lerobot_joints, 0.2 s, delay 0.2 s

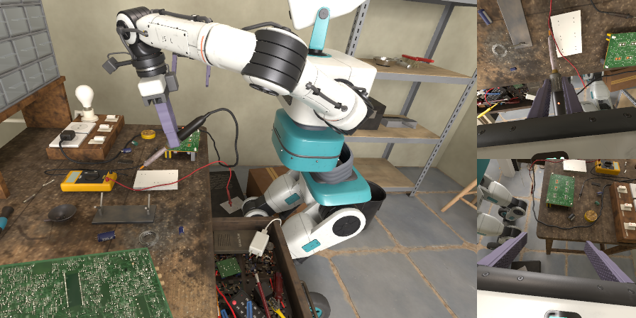R joints 78 70 -57 87 -59 97 -64, 454 -316 167, 2 61 -79, 100 -3 0, 126. L joints 121 34 -112 79 126 -101 43, 462 211 170, -24 -4 -97, 4 -100 3, 24. Torso joints 213. Base. Camera 384 824 486, -12 -85 -51, -99 9 9
{"right_j1.pos": 78.2, "right_j2.pos": 69.8, "right_j3.pos": -56.9, "right_j4.pos": 86.8, "right_j5.pos": -59.3, "right_j6.pos": 97.3, "right_j7.pos": -64.2, "right_grip.pos": 98, "left_j1.pos": 120.5, "left_j2.pos": 34.3, "left_j3.pos": -111.9, "left_j4.pos": 79.2, "left_j5.pos": 125.7, "left_j6.pos": -100.5, "left_j7.pos": 43.5, "left_grip.pos": 19, "t1.pos": 212.7, "forward.pos": 0.0, "left.pos": 0.0, "turn_left.pos": 0.0}

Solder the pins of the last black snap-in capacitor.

{"right_j1.pos": 78.3, "right_j2.pos": 69.7, "right_j3.pos": -56.9, "right_j4.pos": 86.8, "right_j5.pos": -59.4, "right_j6.pos": 97.3, "right_j7.pos": -64.1, "right_grip.pos": 98, "left_j1.pos": 122.0, "left_j2.pos": 43.6, "left_j3.pos": -115.6, "left_j4.pos": 74.2, "left_j5.pos": 124.2, "left_j6.pos": -108.9, "left_j7.pos": 37.1, "left_grip.pos": 10, "t1.pos": 212.8, "forward.pos": -0.1, "left.pos": 0.0, "turn_left.pos": 0.0}
